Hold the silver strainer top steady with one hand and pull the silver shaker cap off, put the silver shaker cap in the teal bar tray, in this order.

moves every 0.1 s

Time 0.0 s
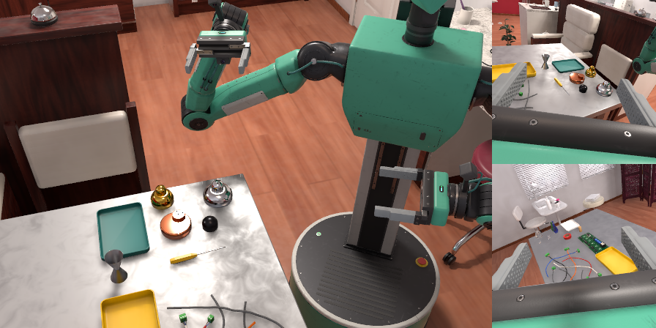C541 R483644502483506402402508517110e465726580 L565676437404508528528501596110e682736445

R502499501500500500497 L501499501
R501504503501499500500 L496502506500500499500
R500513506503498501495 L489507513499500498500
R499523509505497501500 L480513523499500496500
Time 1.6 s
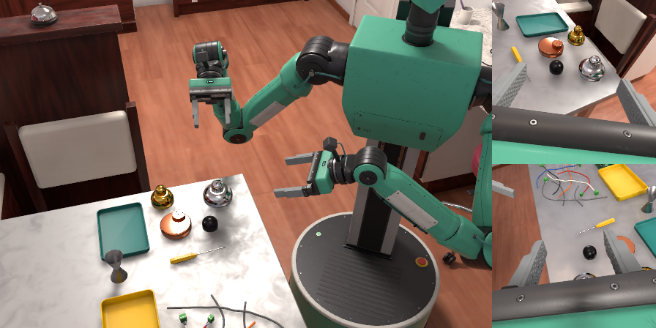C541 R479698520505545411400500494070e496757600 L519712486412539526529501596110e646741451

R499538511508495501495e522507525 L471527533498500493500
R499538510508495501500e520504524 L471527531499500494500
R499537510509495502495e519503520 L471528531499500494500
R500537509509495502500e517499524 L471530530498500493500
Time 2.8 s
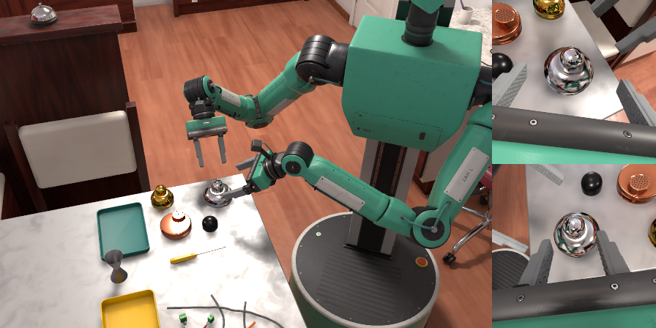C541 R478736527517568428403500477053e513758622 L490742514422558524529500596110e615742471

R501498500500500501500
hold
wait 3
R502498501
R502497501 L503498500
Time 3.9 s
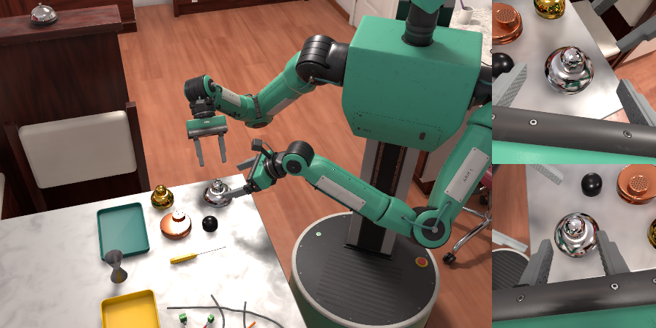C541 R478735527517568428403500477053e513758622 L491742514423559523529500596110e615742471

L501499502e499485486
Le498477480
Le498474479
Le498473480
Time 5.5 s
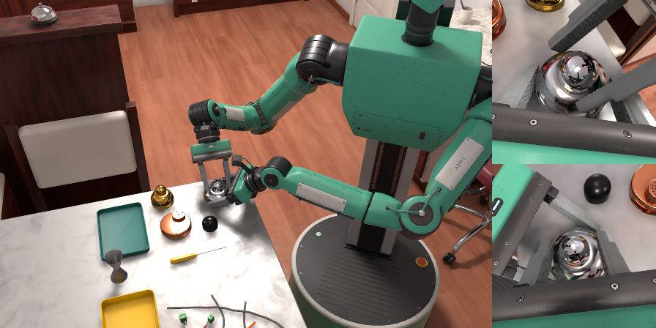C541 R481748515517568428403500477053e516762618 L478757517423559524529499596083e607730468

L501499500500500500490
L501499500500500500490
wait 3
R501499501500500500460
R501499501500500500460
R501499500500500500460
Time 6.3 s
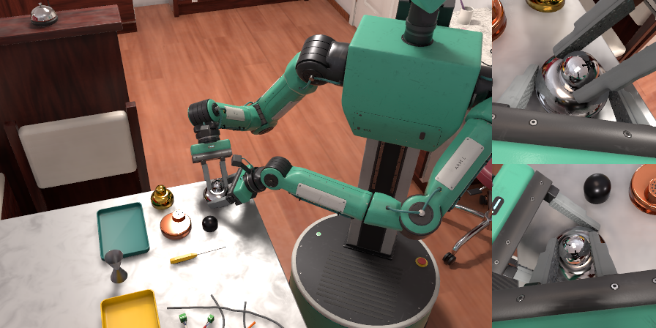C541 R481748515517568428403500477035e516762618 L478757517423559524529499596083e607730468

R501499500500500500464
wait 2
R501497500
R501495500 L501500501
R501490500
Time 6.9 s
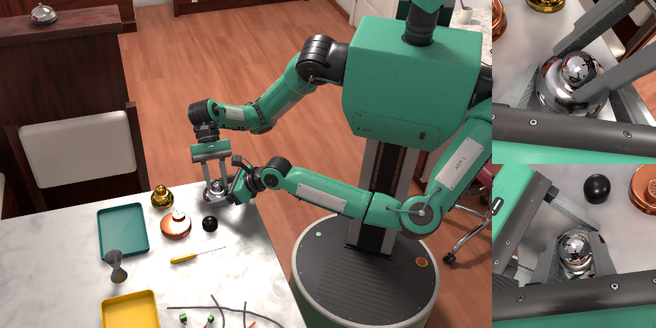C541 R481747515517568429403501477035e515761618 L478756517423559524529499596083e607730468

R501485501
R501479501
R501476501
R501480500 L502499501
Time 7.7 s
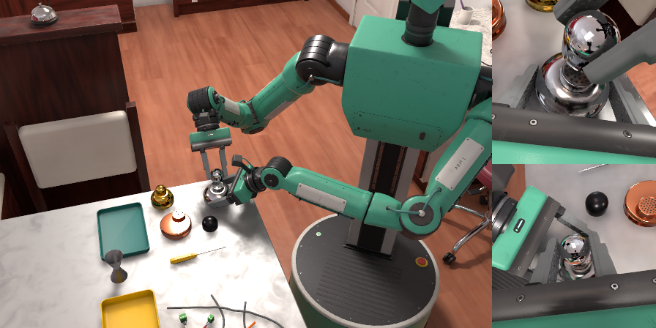C541 R481737515517568428403500477035e508759615 L478757517423559524529499596083e607730468

R491494495
R479489489
R467489483
R459491479
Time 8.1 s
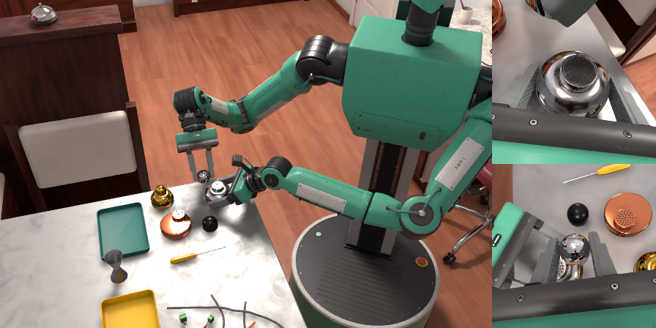C541 R469734509518568429403501477035e499755611 L478757517423559524529499596083e607730468

R456494476
R455497476
R455500477e475486477
R455502477e477487476
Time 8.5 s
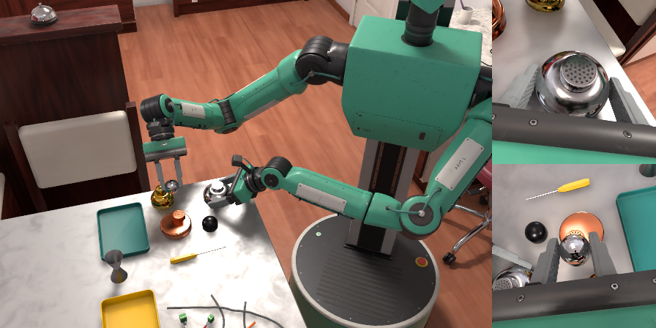C541 R449733498518568429403501477035e486748602 L478757517423559524529499596083e607730468

R455506476e479485477
R456509477e481485476
R457512478e483487475
R458517478e485489474
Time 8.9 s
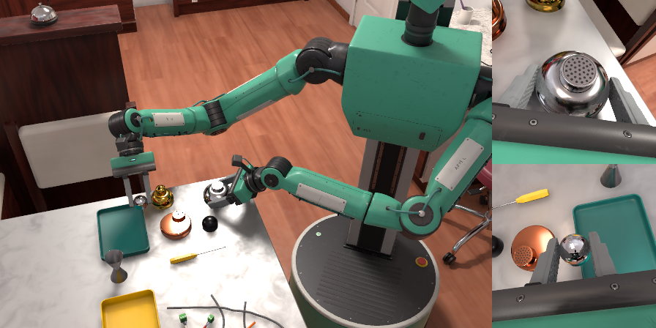C541 R429738489518568429403501477035e477741592 L478757517423559524529499596083e607730468

R463522480e490493475
R471527484e495497478
R482528491e501502485
R492526496500501501500
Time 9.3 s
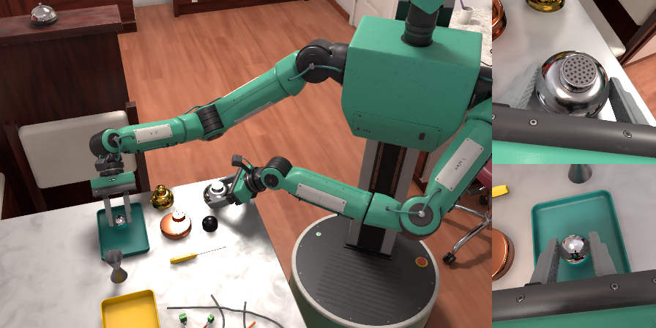C541 R417750483517568428403501477035e474739583 L478757517423559524529499596083e607730468

R498519498
R501511500
R502505500
R502503501
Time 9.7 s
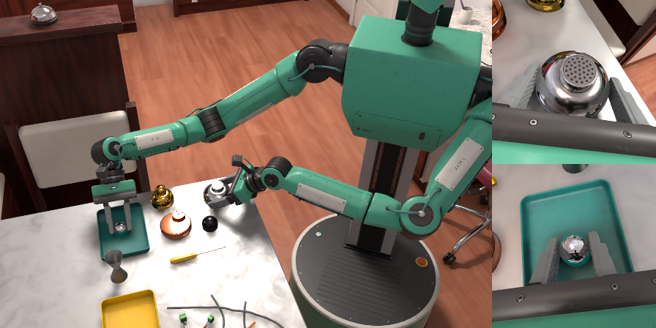C541 R417755482517568428403500477035e475741582 L478757517423559524529499596083e607730468

hold
hold
hold
R501500500500500500524 L501499501500500500524
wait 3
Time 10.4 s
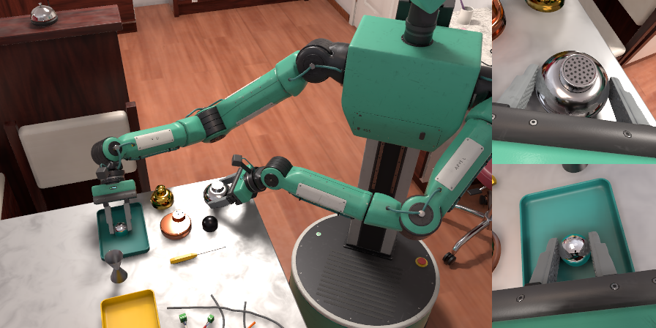C541 R417755482517568428403500478037e475741582 L478757517423559524529499596083e607730468

hold
hold
L501499500
R502498501
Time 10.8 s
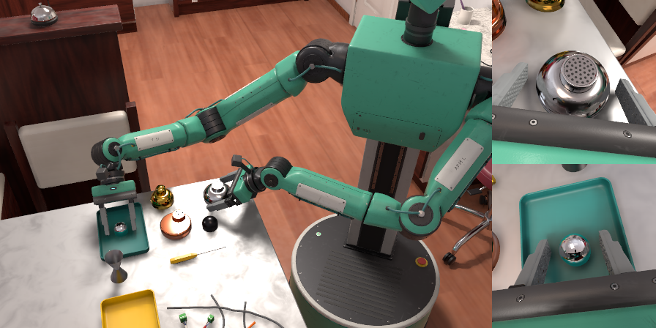C541 R417756482517568428403500478059e475741582 L478757517423559524529499596107e607730468

R501492503 L504493500
R500480506 L508482499
R499467512e493490504 L514470497
R497457518e491486507 L520460495
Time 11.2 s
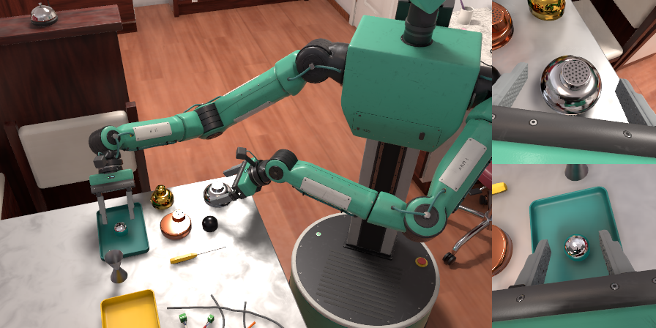C541 R416746486517568428403500478059e474739584 L482748516423559524529499596107e608728465

R496456520e490484508 L523458494
R496460520e490484508 L522464495
R498473515 L516475496
R500487507 L508488499
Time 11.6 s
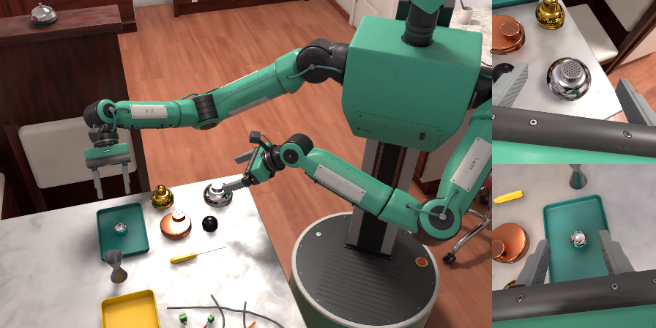C541 R414732493516568428403500478059e470733588 L490734513423559524529499596107e612723457

hold
hold
hold
hold
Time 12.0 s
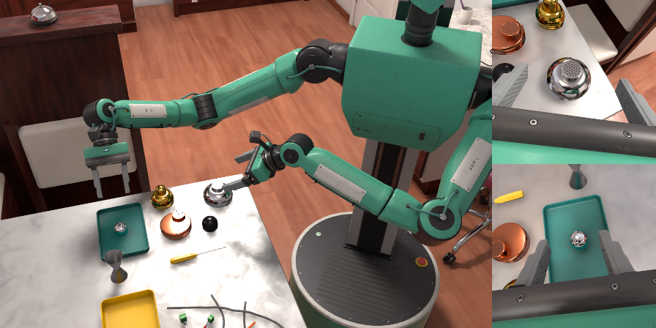C541 R414732493517568428403500477059e470732588 L490734513423559524529499596107e612723457

hold
hold
hold
hold
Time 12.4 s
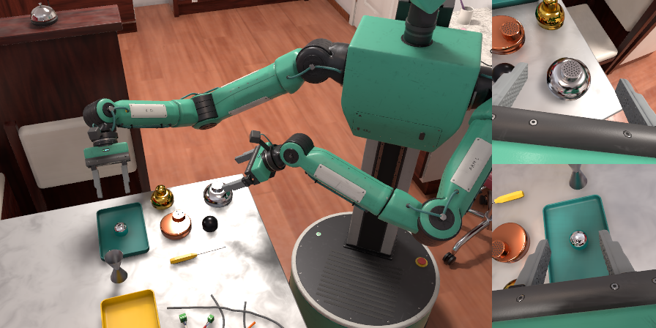C541 R414732493517568428403500477059e470733588 L490734513423559524529499596107e612723457

hold
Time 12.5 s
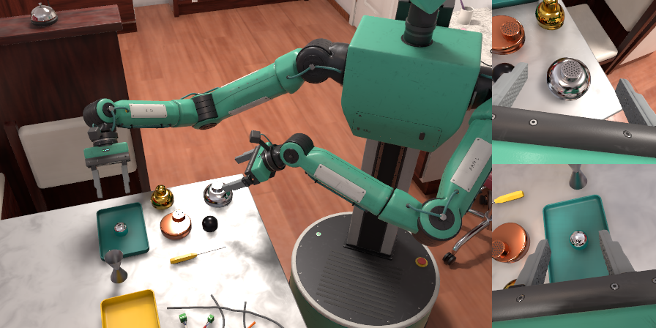C541 R414732493517568428403500477059e470733588 L490734513423559524529499596107e612723457

hold
hold
hold
hold
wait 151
done
